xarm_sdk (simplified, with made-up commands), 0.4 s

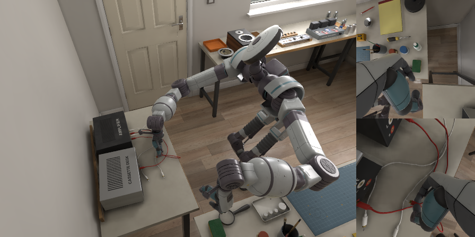R 804 86 35, 5 71 -71, -15 -69 -71, 0, tips 24 45 132, 27 69 135, 9 56 79. L 708 577 331, 34 -61 -72, 41 -59 70, 16, tips 24 -33 133, 25 -84 135, 8 -54 93. Base. Camera 943 1005 1277, -20 -68 -70, -95 32 -4
right.set_servo_cartesian([804.2, 86.3, 35.0, -135.0, 4.2, -8.1])
right.set_gripper_position(0)
right.move_thumb(24.4, 45.0, 132.2)
right.move_index(27.3, 68.7, 135.2)
right.move_middle(8.7, 56.2, 78.5)
left.set_servo_cartesian([707.5, 576.7, 331.4, 135.7, 2.8, 31.8])
left.set_gripper_position(113)
left.move_thumb(23.9, -32.5, 133.2)
left.move_index(25.5, -83.6, 135.3)
left.move_middle(8.4, -53.9, 92.7)
base.move(0.0, 0.0, 0.0)

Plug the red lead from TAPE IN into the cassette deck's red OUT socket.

right.set_servo_cartesian([870.1, 83.1, 35.0, -135.3, 3.8, -9.7])
right.move_thumb(27.5, 65.0, 122.1)
right.move_index(32.3, 47.7, 120.3)
right.move_middle(8.7, 56.3, 78.5)
left.set_servo_cartesian([707.7, 576.7, 331.5, 135.7, 2.8, 31.8])
left.set_gripper_position(114)
left.move_thumb(24.0, -32.6, 133.2)
left.move_index(25.4, -84.1, 135.2)
left.move_middle(8.4, -54.1, 92.3)
base.move(0.1, 0.0, 0.0)
